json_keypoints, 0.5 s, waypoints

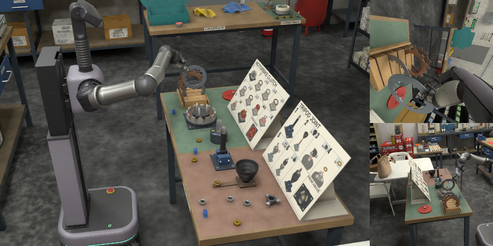R 543 101 226, 73 0 -69, -8 99 -8, 0, tips 13 33 104, 19 43 105, 6 43 105, -9 36 47. Base. Camera 283 -1896 1123, 10 85 -52, 99 -13 -2
{"arm": {"points": [455.6, 101.0, 308.3, 543.7, 91.4, 226.7, 542.0, 111.2, 225.0], "thumb": [13.0, 33.4, 103.9], "index": [19.3, 43.0, 105.1], "middle": [6.3, 43.0, 105.0], "ring": [-8.5, 35.7, 46.6]}, "base": [0.0, 0.0, 0.000]}

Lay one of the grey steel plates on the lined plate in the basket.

{"arm": {"points": [438.8, 73.9, 296.5, 540.2, 55.5, 234.2, 535.6, 72.6, 224.8], "thumb": [14.8, 48.3, 97.7], "index": [17.4, 35.3, 102.0], "middle": [4.3, 34.0, 100.0], "ring": [-8.5, 36.7, 46.6]}}
